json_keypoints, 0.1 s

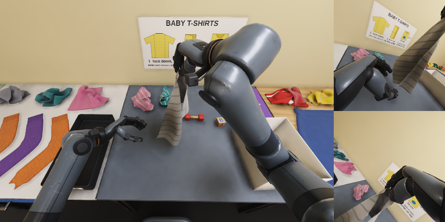R 506 -43 412, 39 17 -91, 82 38 42, 0, tips 16 44 121, 24 57 124, 6 57 123, -13 53 121. L 445 105 173, -6 -87 -49, -100 7 0, 49, tips 17 -14 124, 26 -79 125, 6 -80 125, -16 -80 121. Base. Head 0 49. Camera 128 0 659, 66 0 -75, 0 -100 0
{"right": {"points": [459.2, -62.8, 520.8, 497.7, -46.5, 407.9, 514.1, -38.8, 416.3], "thumb": [16.0, 44.4, 120.9], "index": [24.4, 56.5, 123.8], "middle": [5.6, 57.3, 123.1], "ring": [-13.1, 53.2, 121.0]}, "left": {"points": [451.9, 209.5, 231.7, 410.6, 107.4, 172.8, 479.6, 102.8, 173.0], "thumb": [16.7, -13.8, 123.6], "index": [26.5, -79.3, 125.1], "middle": [5.6, -79.7, 124.8], "ring": [-15.5, -79.9, 120.9]}, "base": [0.0, 0.0, 0.000], "head": [0.002, 0.850]}

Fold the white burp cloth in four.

{"right": {"points": [459.3, -63.0, 521.1, 497.7, -46.6, 408.2, 514.1, -38.9, 416.6], "thumb": [20.4, 67.6, 108.7], "index": [23.4, 39.9, 116.6], "middle": [5.6, 50.7, 120.0], "ring": [-13.3, 53.8, 121.1]}, "left": {"points": [447.6, 201.7, 219.8, 411.1, 94.2, 167.7, 480.6, 93.1, 167.5], "thumb": [16.8, -13.6, 123.6], "index": [26.2, -78.7, 125.1], "middle": [5.6, -79.9, 124.8], "ring": [-15.3, -79.3, 120.9]}, "base": [-0.1, 0.0, 0.000], "head": [0.000, 0.850]}
